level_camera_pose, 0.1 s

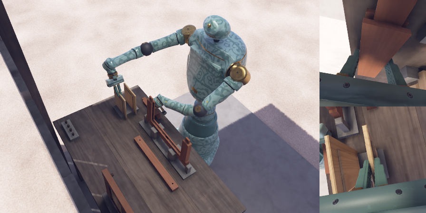R -218 1375 1312, 29 85 -43, -83 0 -56, 9. L 5 1548 1345, -27 86 43, -85 0 -53, 50. Base. Camera 2388, 3 75 66, 100 -4 0
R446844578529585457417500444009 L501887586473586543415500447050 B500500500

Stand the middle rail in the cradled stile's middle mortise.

R446843578529585457417500444000 L501887586473586543415500447040
